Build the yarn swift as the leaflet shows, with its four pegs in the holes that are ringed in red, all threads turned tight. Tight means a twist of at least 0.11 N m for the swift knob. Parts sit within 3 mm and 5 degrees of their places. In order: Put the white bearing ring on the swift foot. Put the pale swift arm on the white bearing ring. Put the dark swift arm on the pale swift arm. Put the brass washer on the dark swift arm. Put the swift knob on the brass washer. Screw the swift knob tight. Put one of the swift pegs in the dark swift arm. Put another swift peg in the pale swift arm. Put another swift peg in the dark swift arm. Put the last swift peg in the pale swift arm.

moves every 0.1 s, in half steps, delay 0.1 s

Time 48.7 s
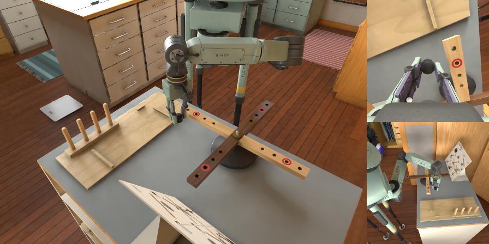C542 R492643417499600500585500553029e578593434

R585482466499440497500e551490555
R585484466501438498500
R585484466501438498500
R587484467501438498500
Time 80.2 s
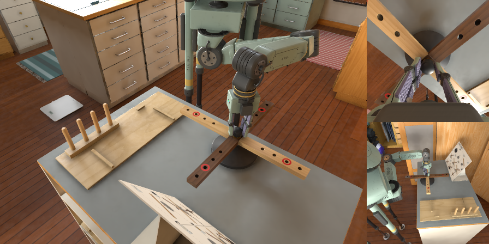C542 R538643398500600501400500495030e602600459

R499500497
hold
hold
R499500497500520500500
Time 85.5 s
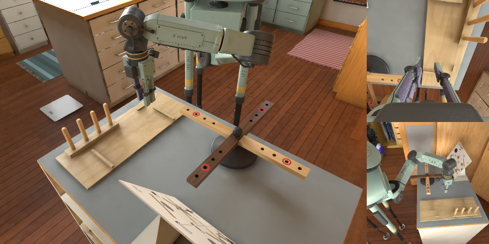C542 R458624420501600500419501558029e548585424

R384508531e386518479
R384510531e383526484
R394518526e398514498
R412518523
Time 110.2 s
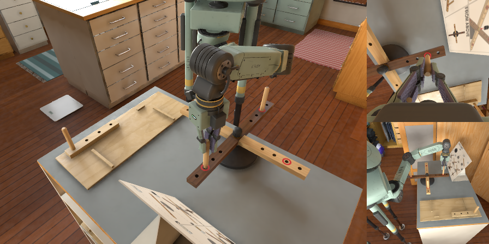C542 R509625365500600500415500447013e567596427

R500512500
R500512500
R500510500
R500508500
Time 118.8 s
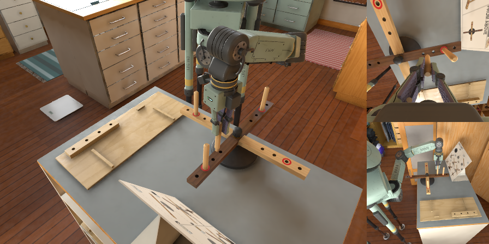C542 R519621378500600500420500440013e581592438

R620500478499496497500
R621500479
R619502480e525494532
R611506480500498500500e519484533
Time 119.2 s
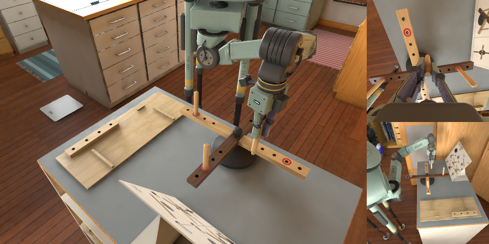C542 R549620373499600500422500438013e590594445

R595508484498496499500
R563514490
R535518493
R512512496
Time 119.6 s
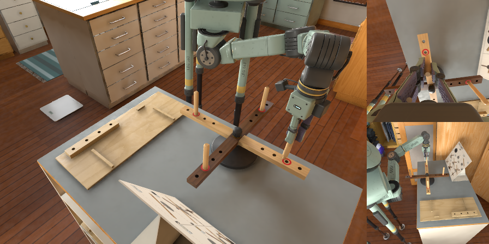C542 R568622370499600500423499437013e594593451

hold
hold
hold
R499500502
R499502502
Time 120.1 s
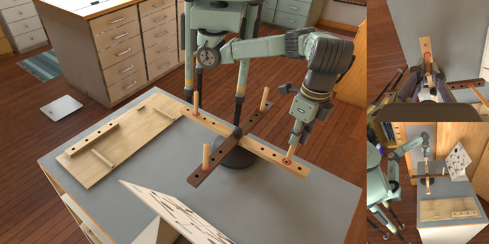C542 R571624369500600500423500437013e594594451

R500506500
R500510500
R500512500
R500512500
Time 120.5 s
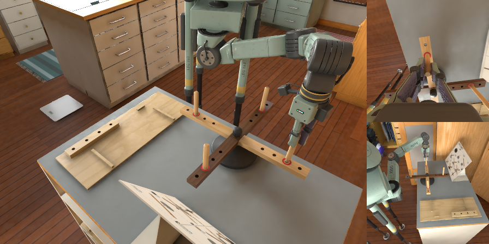C542 R571625369500600500423500437013e595594451

R500512500
R500512500
R500510500
R500508500
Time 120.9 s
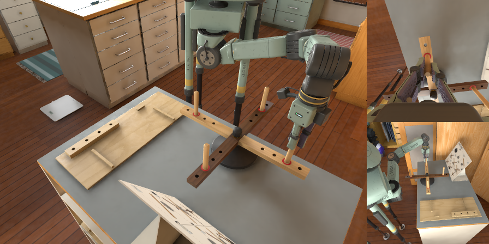C542 R571628369500600500423500437013e595596451

R500506500500500500517
hold
hold
hold
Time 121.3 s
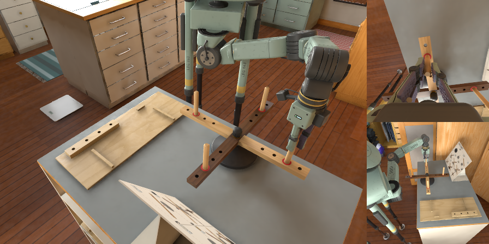C542 R571629369500600500423500437016e596596451

hold
hold
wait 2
R500486500
R500468500
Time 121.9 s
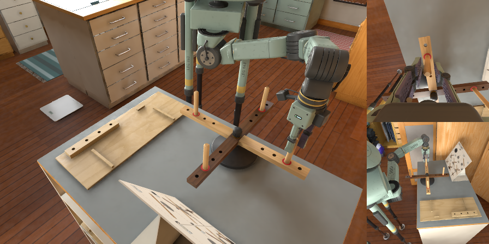C542 R571629369500600500423500437030e596596451

R499444502
R500424500
R500420500
R500424500
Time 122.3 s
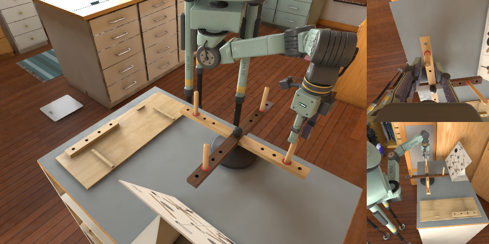C542 R571618369500600500423500437030e592591450

R500444500
R500462500
R500482500
hold
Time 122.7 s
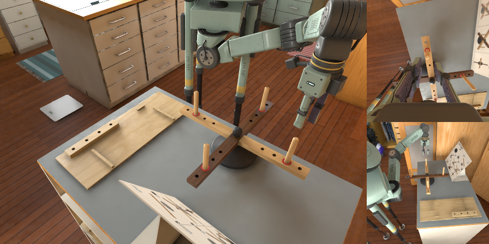C542 R571605369500600500423499437030e587585448

hold
hold
hold
hold
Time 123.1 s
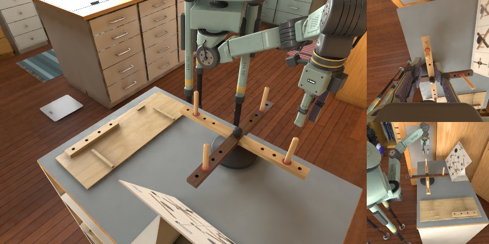C542 R571604369500600500423500437030e586584448

hold
hold
hold
hold
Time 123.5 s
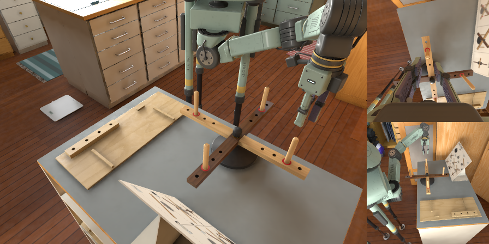C542 R571604369500600500423500437030e586584448

done
